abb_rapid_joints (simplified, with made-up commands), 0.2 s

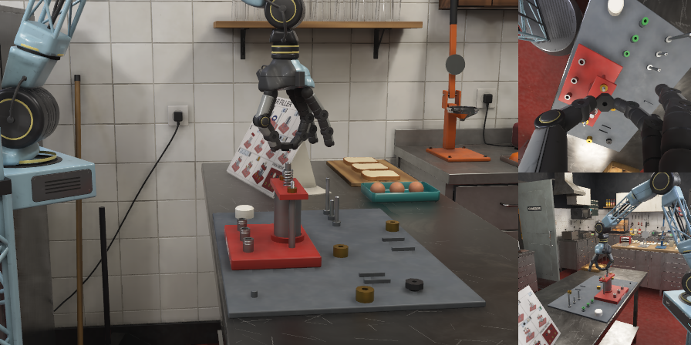R joints 40 18 -7 108 3 54 -39, 472 -430 241, 0 -1 -100, 99 -17 1, 25, tips 0 -25 175, 30 94 176, 0 23 177, -30 96 176. Torso joints 528. Base. Camera -505 -1506 465, 63 75 -20, 77 -64 0
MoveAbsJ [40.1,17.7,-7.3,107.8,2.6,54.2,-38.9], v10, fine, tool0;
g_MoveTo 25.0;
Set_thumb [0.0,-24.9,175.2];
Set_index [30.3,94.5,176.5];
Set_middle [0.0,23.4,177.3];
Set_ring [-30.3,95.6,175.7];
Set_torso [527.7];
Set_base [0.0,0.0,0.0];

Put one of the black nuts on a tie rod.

MoveAbsJ [40.2,18.5,-7.2,108.4,2.9,52.9,-39.0], v80, fine, tool0;
g_MoveTo 10.4;
Set_thumb [0.0,-6.5,168.0];
Set_index [30.3,94.4,176.6];
Set_middle [0.0,-4.5,165.2];
Set_ring [-30.3,95.3,175.9];
